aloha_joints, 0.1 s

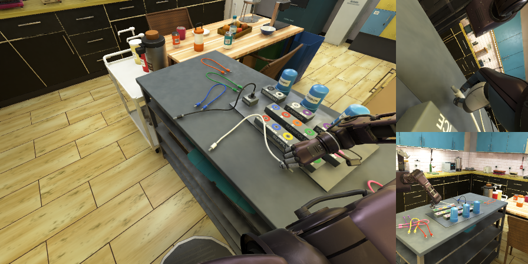R joints -2 111 -53 99 -1 66 14, 262 -377 26, 30 33 -89, -21 94 28, 1, tips 13 30 104, 13 49 105, 6 38 53, -9 36 47, -18 35 43. Torso joints 630. Base. Head -20 50. Camera 122 -30 487, 61 -22 -76, -34 -94 0
[-0.029, 1.938, -0.930, 1.730, -0.023, 1.158, 0.249, 0.02, 0.013, 0.030, 0.104, 0.013, 0.049, 0.105, 0.006, 0.038, 0.053, -0.009, 0.036, 0.047, -0.018, 0.035, 0.043, 0.630, 0.000, 0.000, 0.000, -0.345, 0.870]

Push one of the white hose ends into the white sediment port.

[-0.032, 1.934, -0.923, 1.724, -0.026, 1.161, 0.254, 0.00, 0.015, 0.049, 0.096, 0.017, 0.029, 0.096, 0.006, 0.037, 0.054, -0.008, 0.036, 0.047, -0.018, 0.034, 0.044, 0.630, 0.000, 0.000, 0.000, -0.345, 0.870]
